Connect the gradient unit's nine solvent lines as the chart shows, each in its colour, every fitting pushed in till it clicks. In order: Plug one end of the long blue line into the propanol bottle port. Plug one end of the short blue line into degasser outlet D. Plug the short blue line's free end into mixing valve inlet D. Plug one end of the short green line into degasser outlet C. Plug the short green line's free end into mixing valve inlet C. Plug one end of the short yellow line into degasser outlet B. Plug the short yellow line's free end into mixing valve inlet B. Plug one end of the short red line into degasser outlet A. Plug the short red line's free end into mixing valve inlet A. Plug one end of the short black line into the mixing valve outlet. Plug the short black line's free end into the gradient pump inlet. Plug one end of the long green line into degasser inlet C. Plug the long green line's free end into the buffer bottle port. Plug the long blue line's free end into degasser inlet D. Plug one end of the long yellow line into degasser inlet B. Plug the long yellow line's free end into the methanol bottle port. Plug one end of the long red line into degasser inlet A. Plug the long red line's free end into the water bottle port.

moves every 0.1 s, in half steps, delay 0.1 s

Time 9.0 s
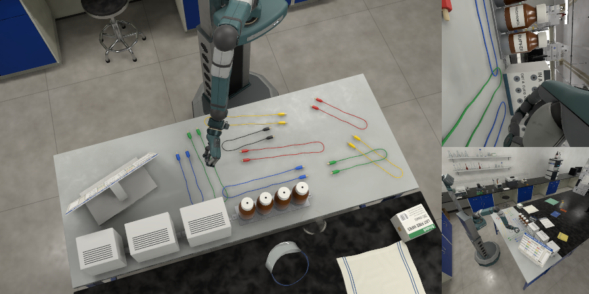C566 R468968440444574464533480408000t517539606i519551608m507544568e494852520

R498500500t500502499 B562496437
B566496435
B568496434
B567496434
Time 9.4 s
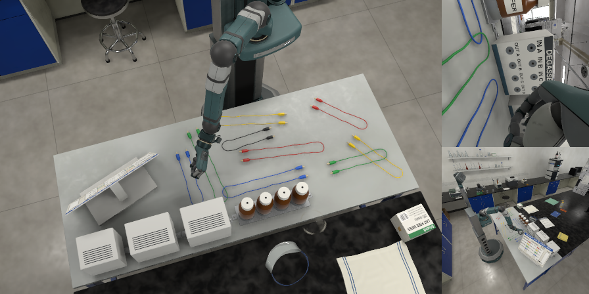C566 R449969427438574476513480403000t517539606i519551608m507544568e491852498

R498500502 B564496436
Ri501498499 B558497442
B551497450
B541498459
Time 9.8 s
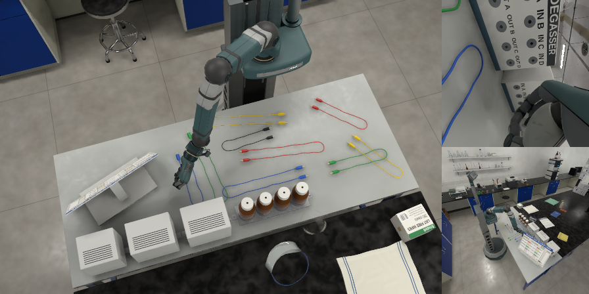C566 R433969419435574486498480402000t517539606i520551608m506544568e487852485

R500500500i500498499 B530499471
B518499484
R502498501
hold
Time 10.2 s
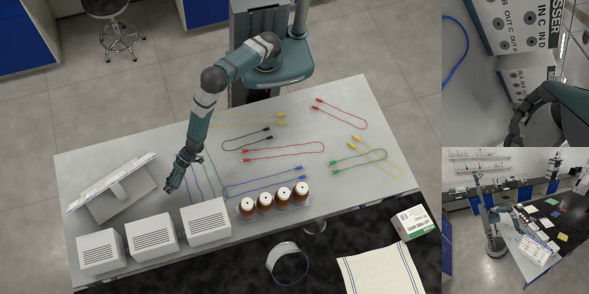C566 R426969415434575491491480402000t517539606i520551608m506544568e483852475

hold
hold
hold
R478498470 B500500500
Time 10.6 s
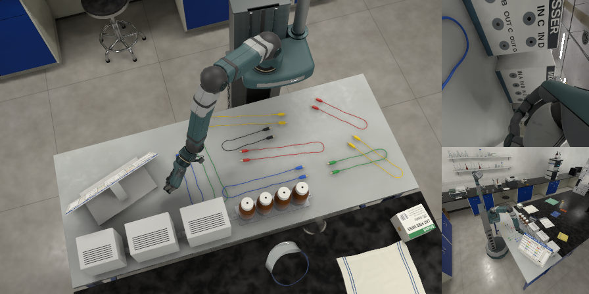C566 R426969416434575491491480403000t517539606i520551608m506544568e483852475

R457498443
R440508430
R435518436
R435528454500502500500
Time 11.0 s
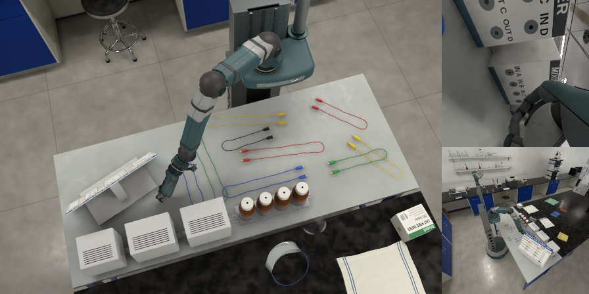C566 R414970403434575491491480402000t517539606i520551608m506544568e481860473

R442534473500504500500
R451534483498504500500
R462528489498504500500i500499499
R478516493
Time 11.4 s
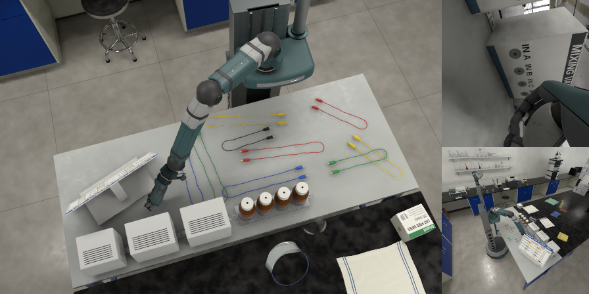C566 R404977399434575493488480403000t517539606i519551608m506544568e478873473

hold
hold
hold
hold
R500514500
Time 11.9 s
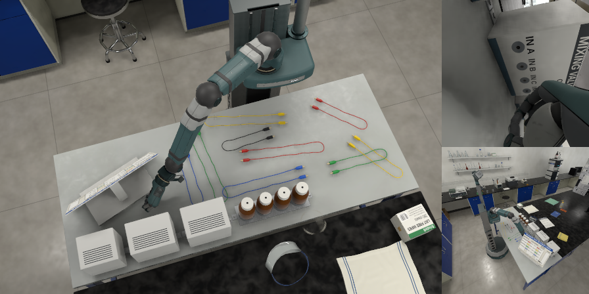C566 R403977399434575493487480403000t517539606i519551608m506544568e477874473

R497526503
R491528506
R488520509500502502500
R484510510
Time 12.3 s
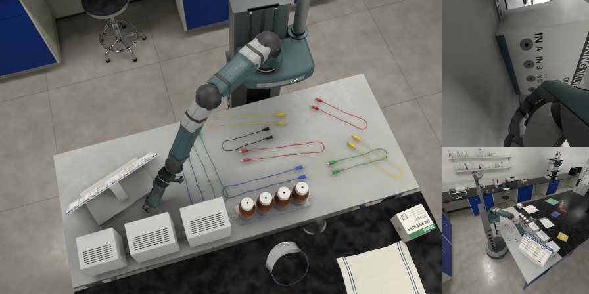C566 R402981399434575493487480403000t517539606i519551608m506544568e477878473

R482504513500504500500
R481500513
R479500514500504500500
R479500514500504500500
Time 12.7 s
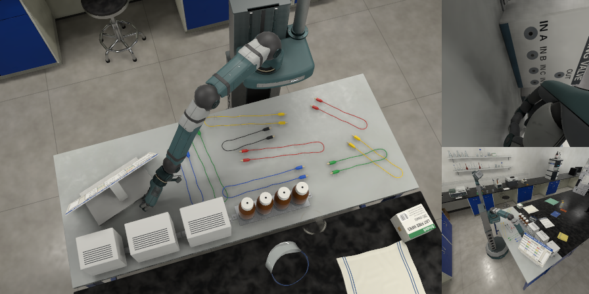C566 R398983402433574495485480403000t517539606i519551608m506544568e475880474

R481502513500504500500t500501499
R488502509
hold
hold
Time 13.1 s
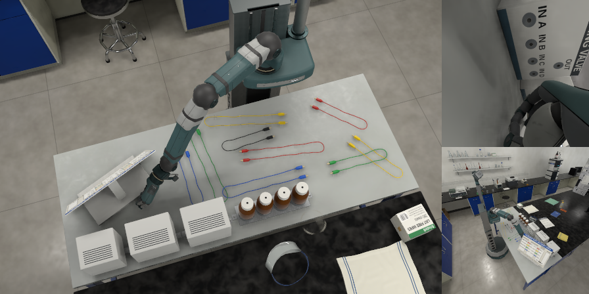C566 R395983404433574496483480404000t518540606i519551608m506544568e474881476

hold
hold
R500500498e502502500
Re502502501
Re502502501
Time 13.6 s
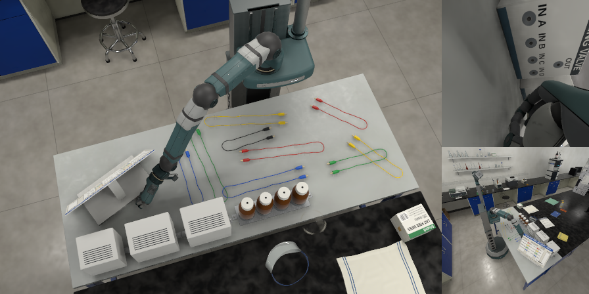C566 R394983404433574496483480404000t518540606i519552608m506544568e474881476

Rt500500499e504502501
Re504504501
Re505504503
Re505504503
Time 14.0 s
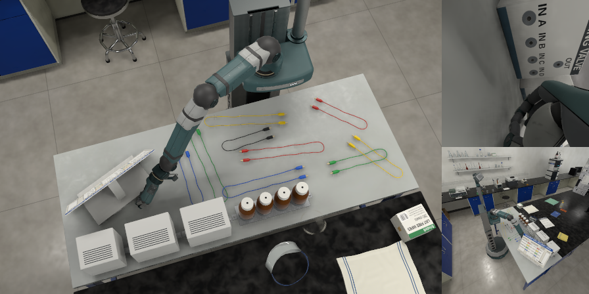C566 R394983404433574496483480404000t518540605i519551607m506544568e474882476

Re504504501
R502502500e502504501
Re502504501
hold
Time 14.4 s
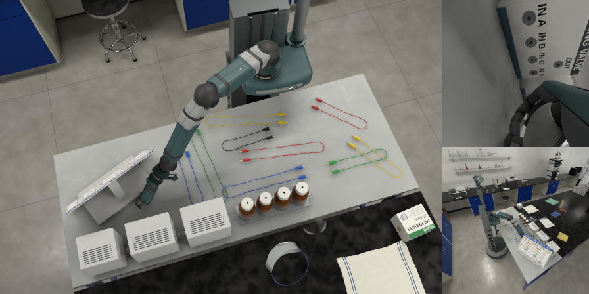C566 R394983404433574496483480404000t518540605i519551607m506544568e475882477

hold
hold
R492500492489506499500
R480500486480510495500
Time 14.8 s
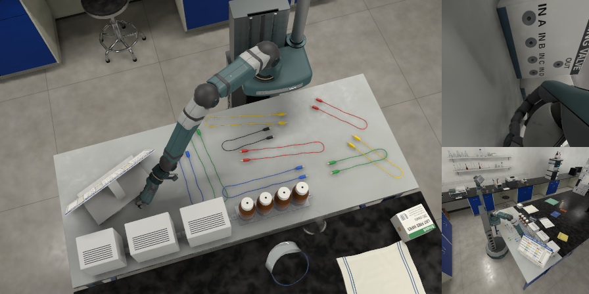C566 R394983404433574496482479404000t518540605i519551607m506544568e475882477

R476500485478512493500
R474498486478512493500
R476496485476512494500
R474496486476512494500t500501500
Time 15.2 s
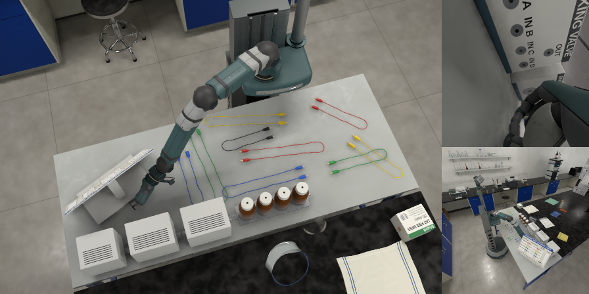C566 R389982402436577490473466410000t518539605i519551607m506544568e474887477

R472496488476512494500
R471498493476510494500
R473498498481510497500
R472500505485508498500
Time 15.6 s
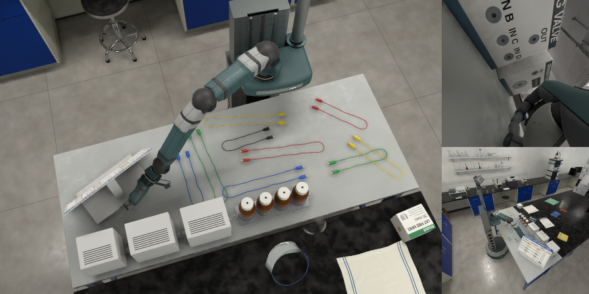C566 R383981400439577482464453420000t518540605i519551607m506544568e472893478

R476500510491506498500
R477502516498504500500
R478502520500504500500
R476502520500504500500
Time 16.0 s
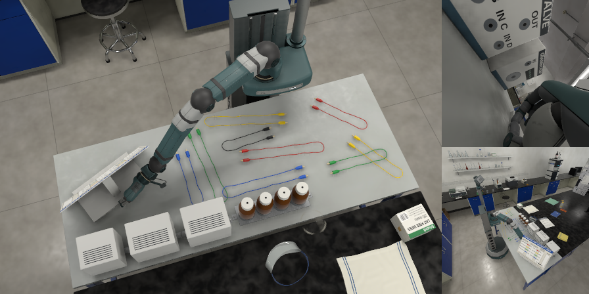C566 R377981403439577482459450424000t518540605i519551607m506544568e470896480

R478502520498504500500
R478502518500504502500
R478502520500504500500
R476502520500504500500t499500500
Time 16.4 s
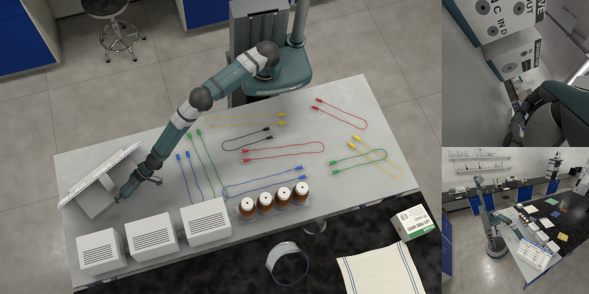C566 R372981407438577483457450425000t518540605i519551607m506544568e468897482

R478500520500504500500
R478500520500504500500
R478500520
R476500520499504502500
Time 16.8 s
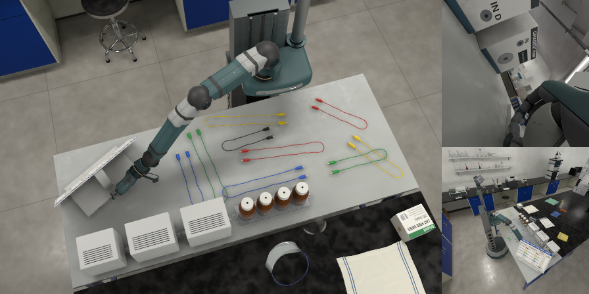C566 R368981411438577485455450426000t518539605i519551607m506544568e467898484

R476500518499504502500
R480502517500504500500
R486502512
hold
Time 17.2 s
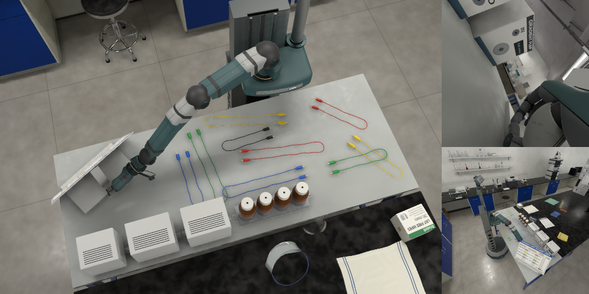C566 R364981415438577487453449428000t518539605i519551607m506544568e465900486

hold
Rt500501500
R503500497
R520492491500498500500t500497500i500504500m500500501
R544480487500494500500t499491502i499511501m500499503
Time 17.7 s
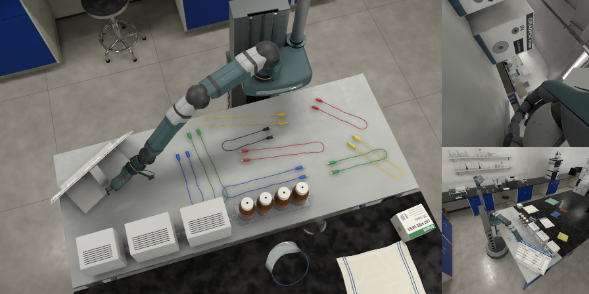C566 R364981416438577487453450428000t518539606i519551607m506544568e465900486

R564462499t499487501i498516501m500499504
R572448515500496498500m500500505
R574436523496498493500
R571426520494502483500
